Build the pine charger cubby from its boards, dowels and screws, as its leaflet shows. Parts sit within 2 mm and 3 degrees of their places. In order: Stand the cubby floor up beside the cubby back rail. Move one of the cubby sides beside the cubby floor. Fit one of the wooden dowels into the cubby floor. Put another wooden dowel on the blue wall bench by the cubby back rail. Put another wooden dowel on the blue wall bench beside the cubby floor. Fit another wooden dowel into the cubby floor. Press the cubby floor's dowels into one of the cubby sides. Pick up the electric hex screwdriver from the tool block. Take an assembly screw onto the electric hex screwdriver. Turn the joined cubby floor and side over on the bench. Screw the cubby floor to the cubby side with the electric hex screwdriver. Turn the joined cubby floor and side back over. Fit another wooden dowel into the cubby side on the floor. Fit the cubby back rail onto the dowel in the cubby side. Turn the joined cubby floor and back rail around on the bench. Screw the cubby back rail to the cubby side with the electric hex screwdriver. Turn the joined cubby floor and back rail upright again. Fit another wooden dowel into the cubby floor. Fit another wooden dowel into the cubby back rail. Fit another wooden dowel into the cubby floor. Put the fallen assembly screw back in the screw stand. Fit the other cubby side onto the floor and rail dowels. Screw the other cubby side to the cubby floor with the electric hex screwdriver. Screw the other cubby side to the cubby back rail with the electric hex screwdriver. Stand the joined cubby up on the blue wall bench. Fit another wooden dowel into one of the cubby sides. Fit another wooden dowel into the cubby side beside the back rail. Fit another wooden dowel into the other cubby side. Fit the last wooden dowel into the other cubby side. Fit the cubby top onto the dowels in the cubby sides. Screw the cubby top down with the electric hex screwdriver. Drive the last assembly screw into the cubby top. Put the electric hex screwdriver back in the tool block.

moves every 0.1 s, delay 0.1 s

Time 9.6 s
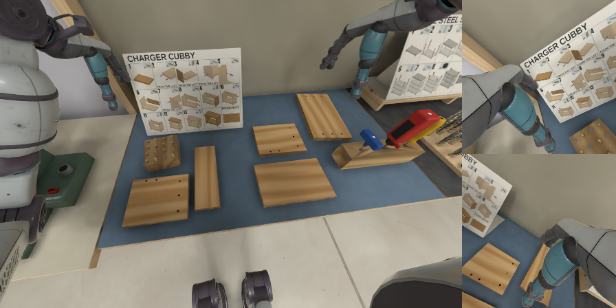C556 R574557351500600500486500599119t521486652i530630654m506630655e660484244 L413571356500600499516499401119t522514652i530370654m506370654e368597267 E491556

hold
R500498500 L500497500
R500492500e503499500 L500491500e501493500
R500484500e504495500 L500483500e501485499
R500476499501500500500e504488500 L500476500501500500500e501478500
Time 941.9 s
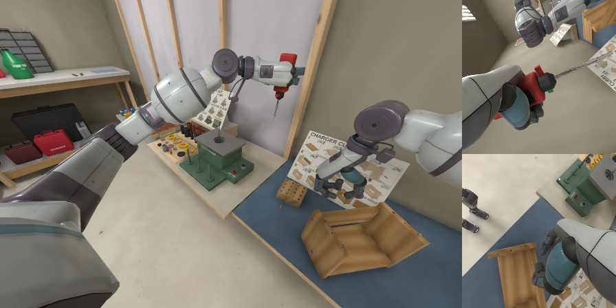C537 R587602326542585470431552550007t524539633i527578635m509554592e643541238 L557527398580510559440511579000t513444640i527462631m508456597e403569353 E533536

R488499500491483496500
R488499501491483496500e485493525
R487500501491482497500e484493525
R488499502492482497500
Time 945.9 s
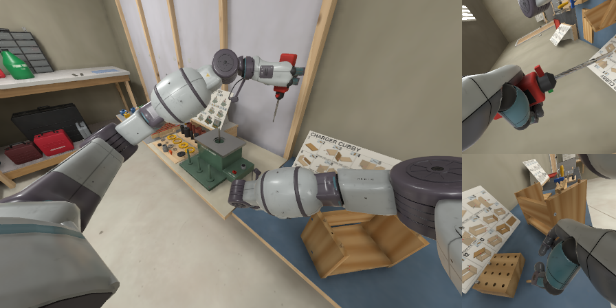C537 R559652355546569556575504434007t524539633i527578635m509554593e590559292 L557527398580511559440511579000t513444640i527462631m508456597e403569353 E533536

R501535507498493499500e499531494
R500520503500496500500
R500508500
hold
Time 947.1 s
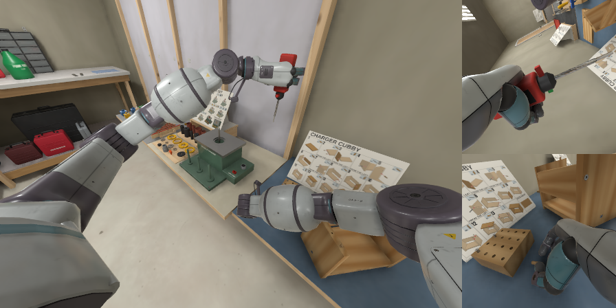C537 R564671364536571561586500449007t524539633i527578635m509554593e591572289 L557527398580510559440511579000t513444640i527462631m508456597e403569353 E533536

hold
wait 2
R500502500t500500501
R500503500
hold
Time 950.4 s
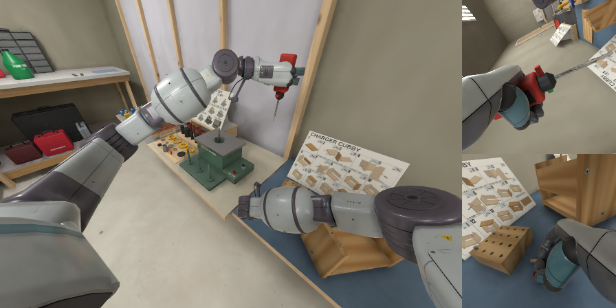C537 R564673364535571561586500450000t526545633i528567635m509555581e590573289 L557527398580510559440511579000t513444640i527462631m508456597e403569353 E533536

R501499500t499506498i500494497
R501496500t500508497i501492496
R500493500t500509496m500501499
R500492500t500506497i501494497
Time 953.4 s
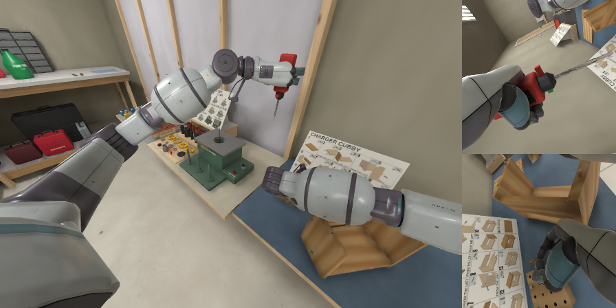C537 R587639363556543571540561432000t525545633i528566636m509556579e616566272 L557527398580510559440512579000t513444640i527462631m508456597e403570353 E533536

R517483500514513507500
R517483500513513507500e512498488
R516483500513512507500e512497488
R516482500514512507500t501507497i501493496
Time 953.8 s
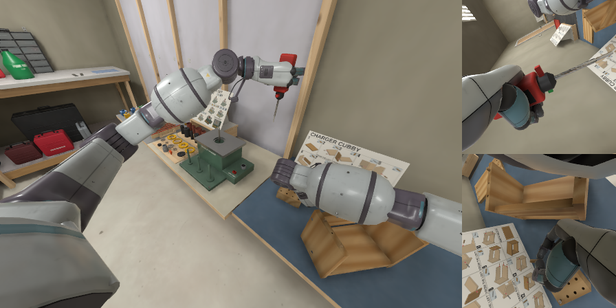C537 R594632362565535567521577439000t525545633i528566636m509556579e621567267 L557527398580510559440512579000t513444640i527462631m508456597e403570353 E533536

R516483500514512507500t501508496i501492495
R517483500513512507500t501507497
R516484499513512507500t501508496
R516485499514512507500t501506498i501494497
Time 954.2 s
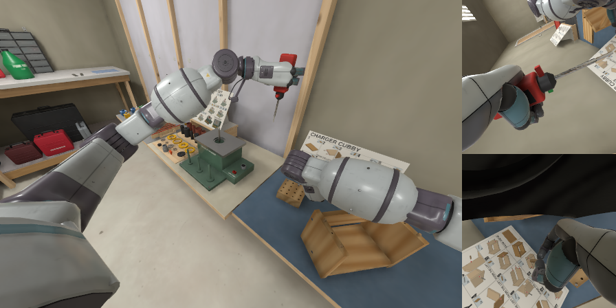C537 R601624362573529561504588453000t525545633i527566636m509556579e625567262 L557527398580510559440512579000t513444640i527462631m508456597e403570353 E533536

R515486498514512507500t501504498i501496497
R515486498514512507500
R514488497513512506500
R514489496513512506500m500500501
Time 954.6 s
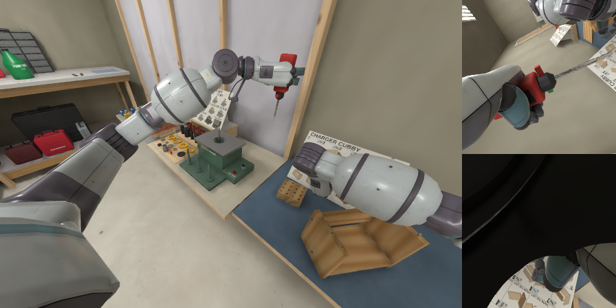C537 R608618361581526553488595472000t526545633i528567636m509556579e629568256 L557527398580510559440512579000t513444640i527462631m508456597e403570353 E533536

R513490495514512507500
R513491495514512507500
R513492494513512507500
R513492494513512507500
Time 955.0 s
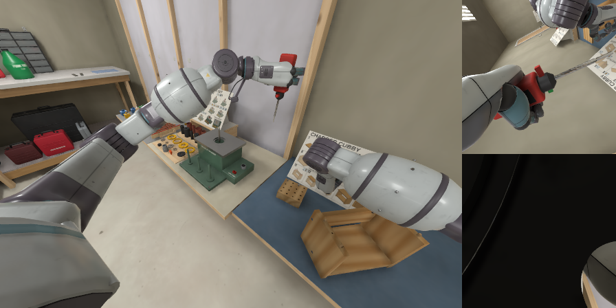C537 R614614359587525543476597494000t526545633i528567636m509556580e633571251 L557527398580510559440512579000t513444640i527462631m508456597e403570353 E533536

R512493493514512507500
R512494492514512507500
R512495492514512507500
R512496492513512507500e507505485
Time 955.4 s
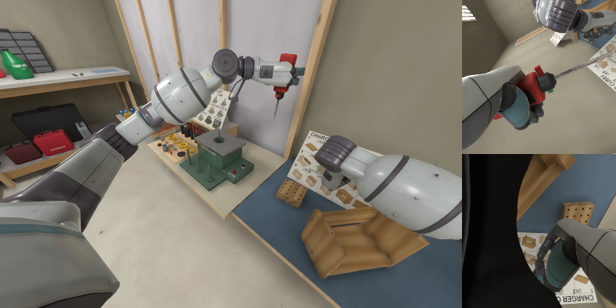C537 R619611356591526532467593518000t526545633i528567636m509556580e635574245 L557527398580510559440512579000t513444640i527462631m508456597e403570353 E533536

R511496492513512507500
R511495491514512506500
R511498490514512507500
R511498490514512507500
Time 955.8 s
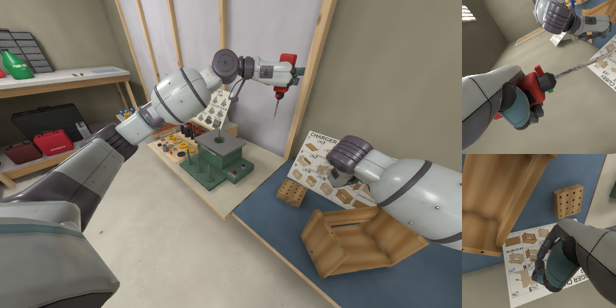C537 R624610352593530521464584541000t526545633i528567636m509556580e638576239 L557527398580510559440512579000t513444640i527462631m508456597e403570353 E533536

R512498490513512507500
R511499490513512507500
R511498489513512506500
R510499489514512506500
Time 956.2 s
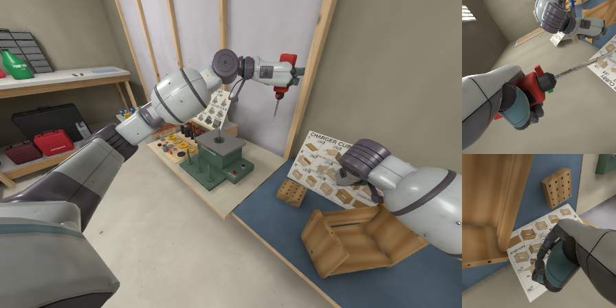C537 R629609347592537511465570562000t526545633i528567636m509556580e640581232 L557527398580510559440512579000t513444640i527462631m508456597e403570353 E533536

R510499489514512507500
R511499489514512507500
R511499489513512507500
R511499488513512507500e504506483
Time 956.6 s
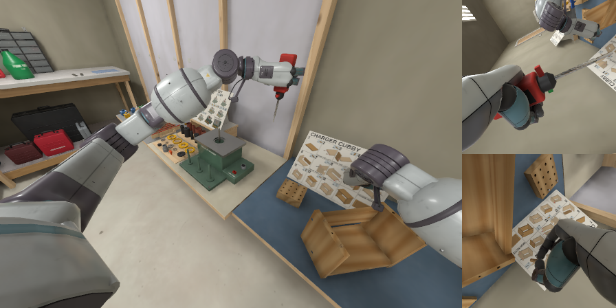C537 R633609343590544503471553580000t526545633i528567636m509556580e641585225 L557527398580510559440511579000t513444640i527462631m508456597e403570353 E533536

R511499488513512507500
R511499489514512506500
R512498489514512506500
R511499488513512507500
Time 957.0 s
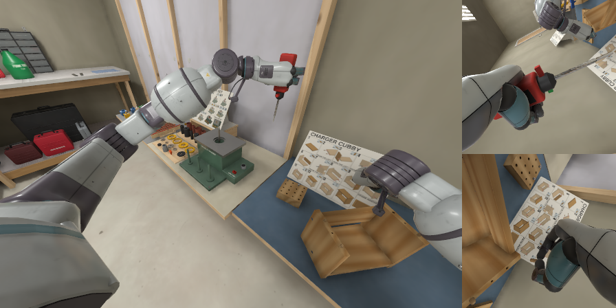C537 R637609337585553497483534592000t526545633i528567636m509556580e643588217 L556527397580510559440512579000t513444640i527462631m508456597e403569353 E533536

R511499488513513507500t501505498i501494497m500500499
R511499488513513507500t501504499i501496498
R511499488514512507500t501504498i501495497
R512499488514512506500
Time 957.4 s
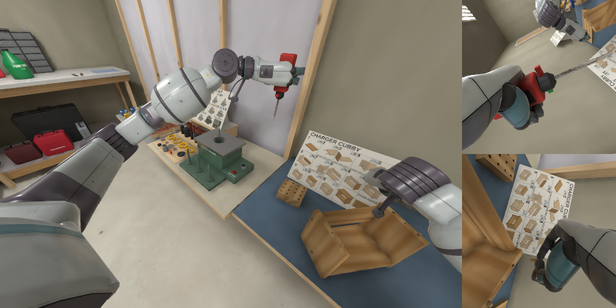C537 R641609333578562493498514599000t526545633i528567636m509556579e643592210 L556527397580510559440512579000t513444640i527462631m508456597e403569353 E533536

R512501488513512506500
R511503489512512506500i501496498
R508512491510509505500e498508485
R504520494506505503500e497508487
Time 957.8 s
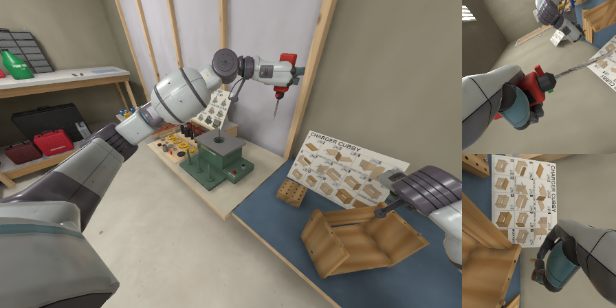C537 R646609328571570493514496599000t526545633i528567636m509556579e642596203 L556527398580510559440511579000t513444640i527462631m508456597e403569353 E533536

R502516497m500500501e498505493
R500506499501501500500
R500500500
hold
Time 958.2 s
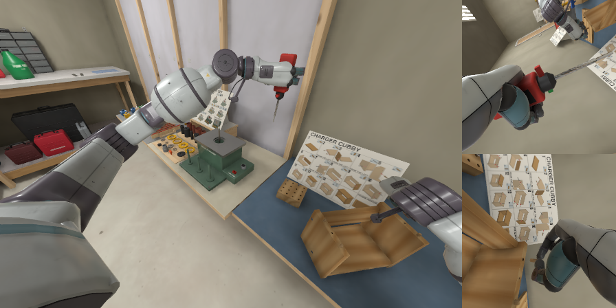C537 R647615326568573493519491598000t526545633i528567636m509556579e641598199 L557527398580510559440512579000t513444640i527462631m508456597e403569353 E533536

hold
hold
R496504500498500493500
R493508501497500487500
R493510501497500488500i500495497
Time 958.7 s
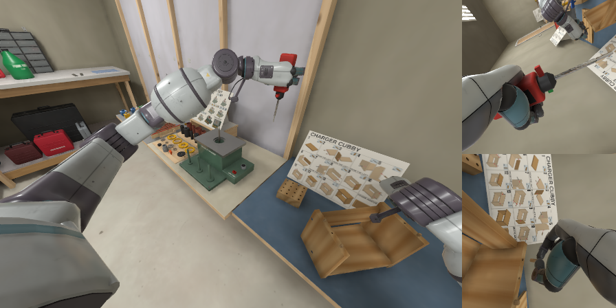C537 R646615326571570493519491598000t526545633i528567636m509556580e641599200 L557527398580510559440511579000t513444640i527462631m508456597e403569353 E533536

R497507500499500493500
R499504499
R500502499i501496498
hold
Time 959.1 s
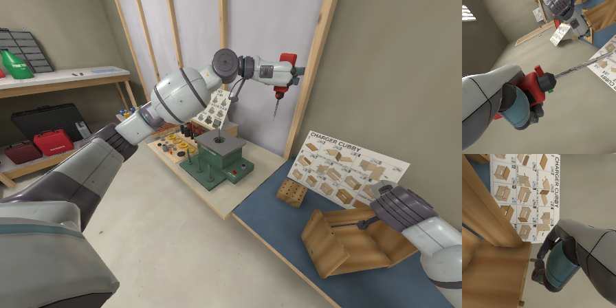C537 R645618326578562491518491598000t526545633i527567636m509556580e640601201 L556527398580510559440512579000t513444640i527462631m508456597e403569353 E533536

hold
hold
hold
hold
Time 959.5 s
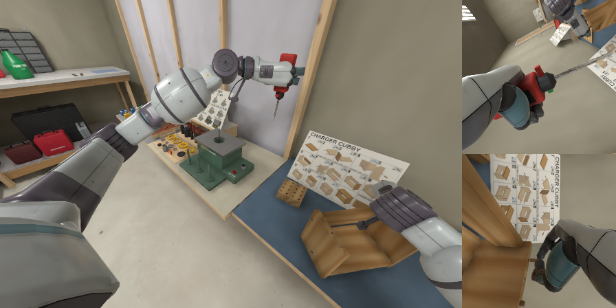C537 R645618326578562491518491598000t526545633i528567636m509556580e640601201 L557527398580510559440512579000t513444640i527462631m508456597e403569353 E533536

R500499500
hold
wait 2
R500502500
R500503500
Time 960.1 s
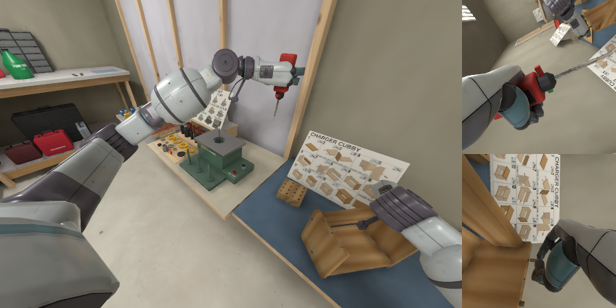C537 R645618326578562491518491598000t526545633i528567636m509556580e640601202 L557527398580510559440512579000t513444640i527462631m508456597e403569353 E533536

R500504500
R500503500
R500503499
R500503499
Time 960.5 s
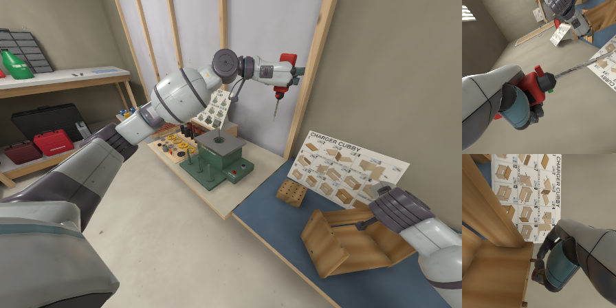C537 R645619327578562491518491598000t526545633i528567636m509556580e640601201 L557527398580510559440511579000t513444640i527462631m508456597e403569353 E533536

R500504500
R500504500i501495497
Rt501505498i501494496
Ri501493496m500500499
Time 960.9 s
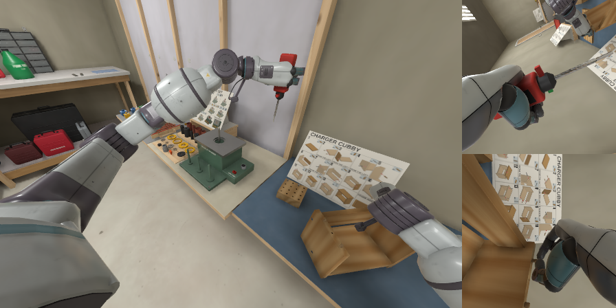C537 R645620327578562491518491598000t525545633i528567636m509556580e639602201 L557527398580510559440511579000t513444640i527462631m508456597e403569353 E533536

Rt501506498i501492496
Rt502507497i502492495
Rt501506498i501493496
Rt500502499i500498499
Rt500499500i499500500
Ri500501500
Rt500498500
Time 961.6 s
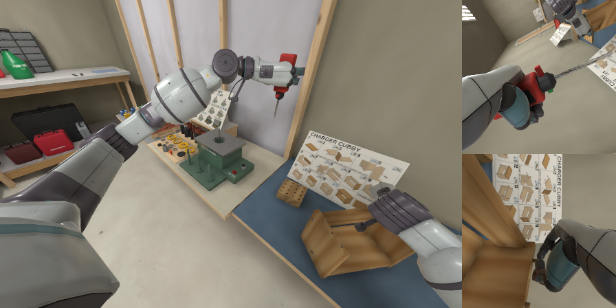C537 R645621326578562491518491598000t525545633i527567636m509556579e639602201 L557527398580510559440512579000t513444640i527462631m508456597e403569353 E533536

Rt500498500i500502500
Rt500496500i500504500
Rt500494500i499508499m500499504
Rt499496500i499508499m500498509
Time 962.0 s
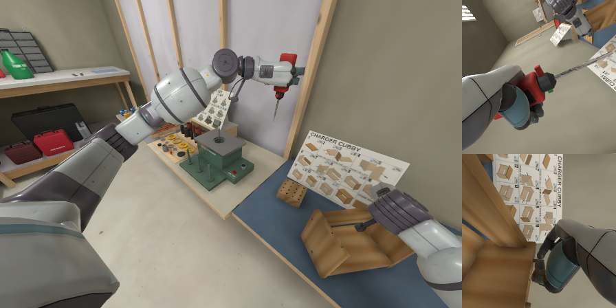C537 R645621326578562491518491598000t525543633i527569636m509556579e639602201 L557527398580510559440511579000t513444640i527462631m508456597e403569353 E533536

Rt499498500i499505499m500498509
Rt499501500m500500509
hold
Rm500500503
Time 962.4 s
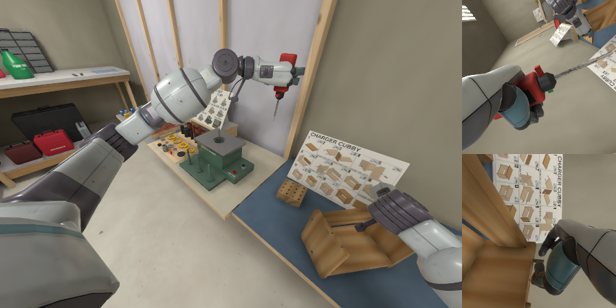C537 R645621326578562491518491598006t524539633i526577635m509554589e639602201 L557527398580510559440511579000t513444640i527462631m508456597e403569353 E533536

Rm500500502
hold
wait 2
R500496500
R500493500500500501500
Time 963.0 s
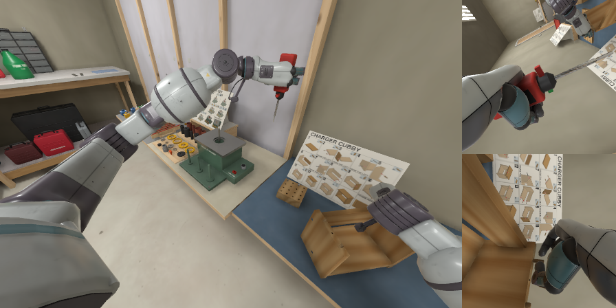C537 R645621326578562491518491598005t524540633i526577635m509554592e639602201 L557527398580510559440511579000t513444640i527462631m508456597e403569353 E533536

R500490500500500503500
R500491500500500506500
R501493500501500511500e504493498
R502496499502501517500
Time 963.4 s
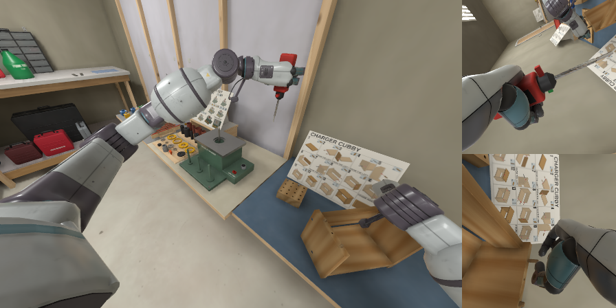C537 R645617327575566492518492598005t524540633i526577635m509554592e640601201 L557527398580510559440512579000t513444640i527462631m508456597e403569353 E533536

R504497499502501520500
R504499499502500520500
R504499500502500520500
R503499500502500520500
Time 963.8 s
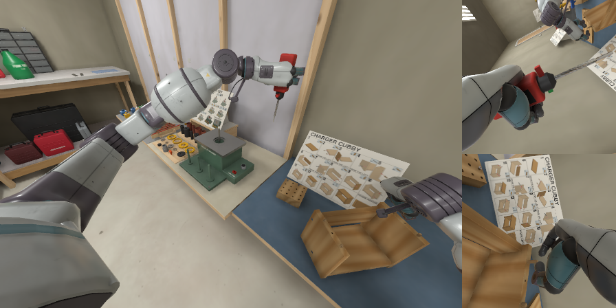C537 R645617327554584493521494598005t524540633i526577635m509554592e641599199 L557527398580510559440512579000t513444640i527462631m508456597e403569353 E533536

R503498500502500520500
R504499499502501520500
R504499499502501521500
R504500500502500521500e501498495
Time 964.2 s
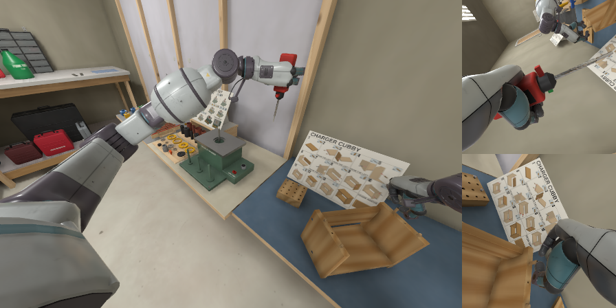C537 R646617327529596495523498597005t524540633i526577635m509554592e642599197 L557527398580510559440512579000t513444640i527462631m508456597e403569353 E533536

R504501500502500520500
R504501500502500518500
R502501499501501512500
hold
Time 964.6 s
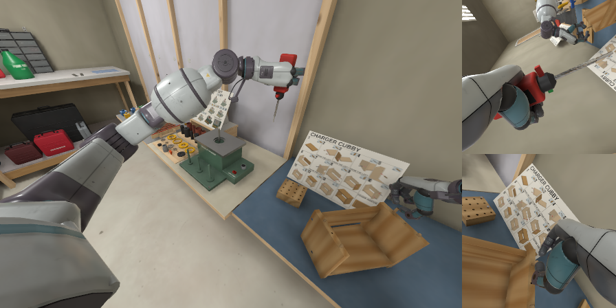C537 R646618327502600498524501597005t524540633i526577635m509554592e642599195 L557527398580510559440511579000t513444640i527462631m508456597e403569353 E533536

R500500500500500501500
R500500500
hold
Rt500501500i500499500
Rt500505500i500495500
hold
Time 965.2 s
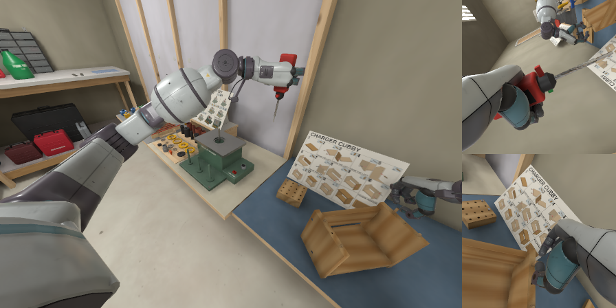C537 R646618327500600498524502597005t524540633i526576635m509554592e642599195 L557527398580510559440511579000t513444640i527462631m508456597e403569353 E533536

Ri501495500
Rt500503500i501495500
Rt500503500i501495500
Rt500503500i500495500
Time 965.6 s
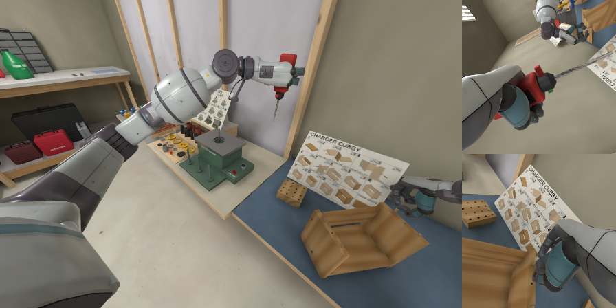C537 R646618327500600498524502597000t524545633i527571635m509554592e642599195 L557527398580510559440512579000t513444640i527462631m508456597e403569353 E533536

Rt500504500i500496500
Rt500504500
R500502499t500504500
R499505499t501501499i501497499m500500499
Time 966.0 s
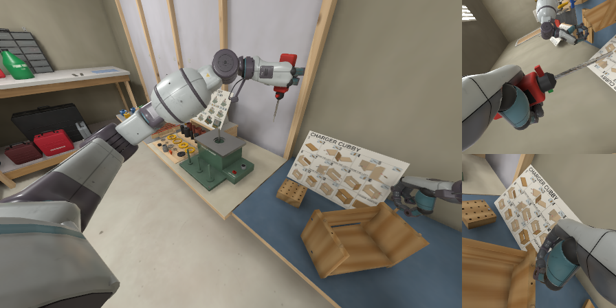C537 R646618327500600498524502597000t524549633i528566636m509554593e642599195 L557527398580510559440511579000t513444640i527462631m508456597e403569353 E533536

R499509499t501501499m500500496
R500511500
R500516500t501503499i501496498m500500496
R500519500i500496498
